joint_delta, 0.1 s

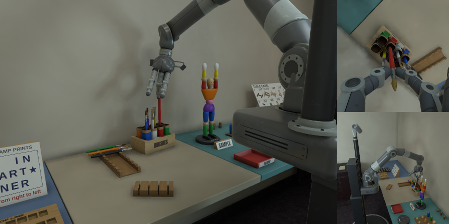R joints 8 38 23 81 -26 71 -152, 692 117 265, 3 15 -99, -82 57 6, 7, tips 0 -16 176, 30 116 165, 0 14 179, -30 116 165. Torso joints 746. Base. Camera -312 593 403, 87 -45 -20, -46 -89 0

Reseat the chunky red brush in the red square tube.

R499520497516505456519493t500502499i500504496m500496499r500504496 B500500500
